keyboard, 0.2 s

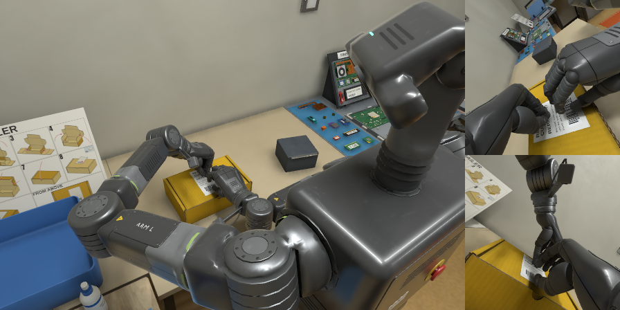R -42 695 681, -38 70 60, -37 -71 60, 12, tips 15 35 123, 21 62 125, 4 62 125, -12 62 122, -27 65 109. L -73 699 732, 5 100 6, -74 7 -67, 0, tips 12 -44 124, 21 -49 125, 3 -51 125, -12 -51 122, -28 -53 109. Base. Camera 1566, 2 65 76, 100 -2 0

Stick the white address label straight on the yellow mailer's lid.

R> r1 z26 thumb -1 -1 0 L> d3 s5
